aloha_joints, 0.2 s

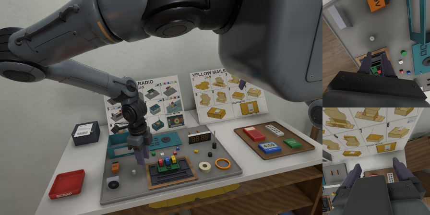R joints 8 -2 4 110 -3 -93 -1, 537 -260 214, 42 0 -91, 0 -100 0, 94. L joints 66 66 -108 115 -56 -25 11, 309 331 80, 0 0 -100, 84 -54 0, 29. Torso joints 679. Base. Camera -278 320 557, 90 -12 -42, -18 -98 -10
[1.153, 1.154, -1.888, 2.012, -0.977, -0.431, 0.186, 0.31, 0.136, -0.026, 0.065, 1.928, -0.049, -1.627, -0.020, 1.00, 0.679, 0.000, 0.000, 0.000]

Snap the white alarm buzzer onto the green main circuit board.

[1.132, 1.189, -1.909, 1.939, -0.903, -0.396, -0.075, 0.31, 0.137, -0.025, 0.064, 1.927, -0.048, -1.627, -0.019, 1.00, 0.679, 0.000, 0.000, 0.000]
